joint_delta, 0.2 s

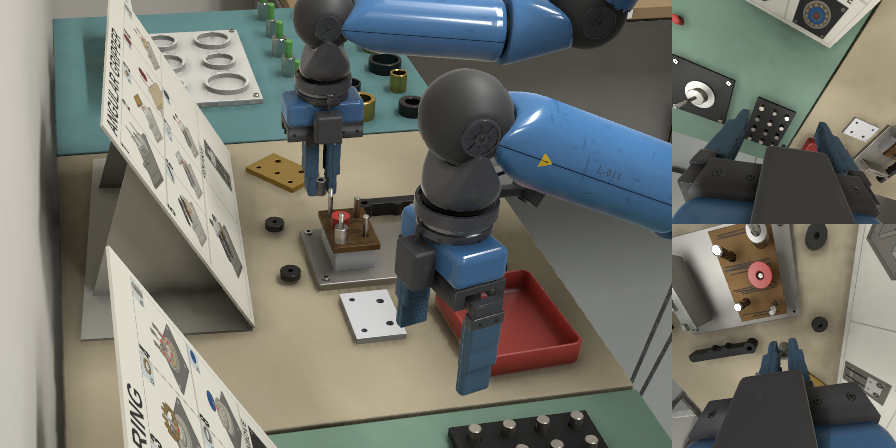R joints 5 17 78 0 -96 -95, 540 -259 61, -1 0 -100, 100 0 -1, 15. L joints 0 18 95 0 -114 14, 534 216 163, 0 0 -100, 24 -97 0, 94. Torso joints 803. Base. Camera 819 961 770, -20 -83 -52, -98 22 4

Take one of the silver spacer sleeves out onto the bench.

R513502443497559486485 L501500500500500499500 B500500500
